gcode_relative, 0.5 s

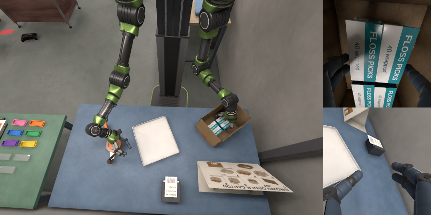R 750 -205 967, 55 75 -36, 70 -17 70, 54, tips 0 -36 146, 12 35 147, -12 36 147. L 456 439 853, 8 -9 -99, 75 66 0, 102, tips 0 60 146, 12 -59 146, -12 -59 147. Base. Camera 863 56 1910, -41 -8 -91, -12 99 -3

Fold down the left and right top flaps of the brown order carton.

T1 G91 G1 X0.0 Y0.0 Z0.0 A0.0 B0.0 C0.0 S54.7
T2 G91 G1 X0.2 Y-0.8 Z63.7 A0.0 B0.0 C0.0 S102.2
